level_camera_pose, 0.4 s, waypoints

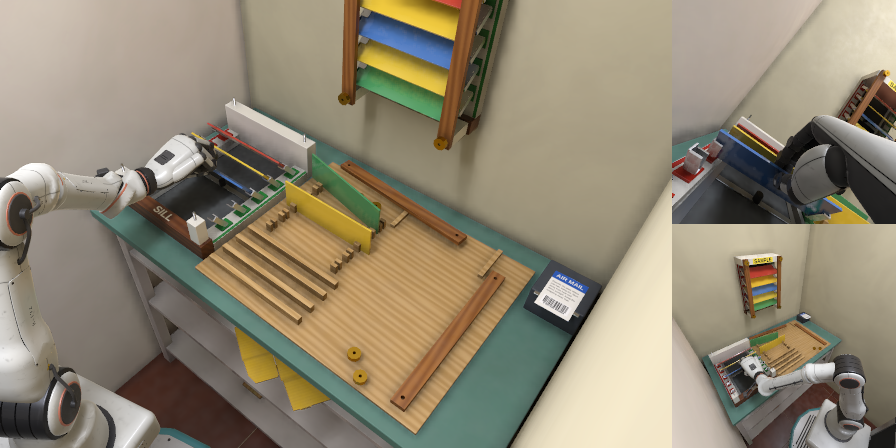R -320 932 1104, 42 75 51, 47 -66 58, 0, tips 21 58 176, 33 78 178, 12 78 178, -14 61 79, -31 60 72. Base. Camera 1034, 1 72 70, 100 -2 0
R420733526542575551547434558000t500500500i500500500m500500500r500500500l500500500 B500500500

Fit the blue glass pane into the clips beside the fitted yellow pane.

R420735526542575550547434559000t505534485i497482493m495481491l501499500
